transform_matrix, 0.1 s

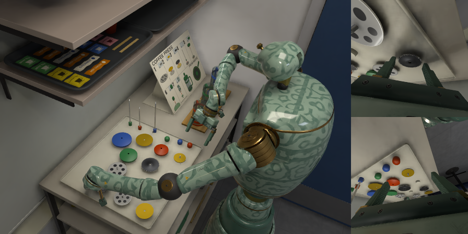R 339 -8 111, 17 47 -87, -95 32 -1, 110. L 600 394 28, 29 -40 -87, 82 58 1, 71. Base. Camera 5 1010 1165, 30 -68 -66, -89 -46 6
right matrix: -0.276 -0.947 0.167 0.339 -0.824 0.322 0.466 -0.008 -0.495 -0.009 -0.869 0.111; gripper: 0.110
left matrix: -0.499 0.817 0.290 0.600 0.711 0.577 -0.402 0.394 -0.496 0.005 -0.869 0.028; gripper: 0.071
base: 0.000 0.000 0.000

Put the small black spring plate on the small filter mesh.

left matrix: -0.499 0.816 0.290 0.600 0.711 0.577 -0.402 0.395 -0.495 0.006 -0.869 0.028; gripper: 0.056
